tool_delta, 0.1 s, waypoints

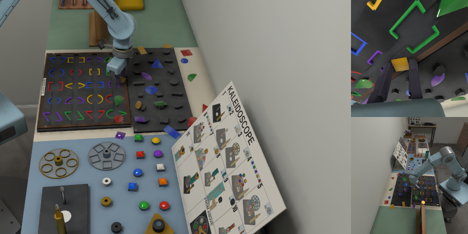R -115 845 1121, 0 100 1, 36 -1 93, 30. Base. Camera 1672, 6 68 73, 100 -8 0

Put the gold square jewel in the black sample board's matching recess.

R500500500501501500492 B500500500
